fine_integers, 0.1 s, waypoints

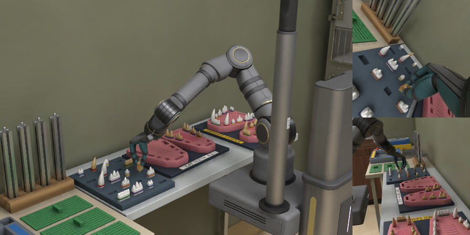R 374 299 881, -1 0 -100, 99 15 -1, 8, tips 13 27 105, 17 48 105, 4 48 105. Base. Camera -822 1307 1605, 67 -66 -34, -70 -71 0
37436,29924,88090,-20464,-23757,24,768,1297,2746,10479,1744,4762,10530,384,4786,10506,0,0,0

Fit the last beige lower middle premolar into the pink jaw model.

41306,22736,89430,-15248,-27461,-24,0,1376,3551,10273,1777,4276,10358,311,4529,10442,70,-38,-3
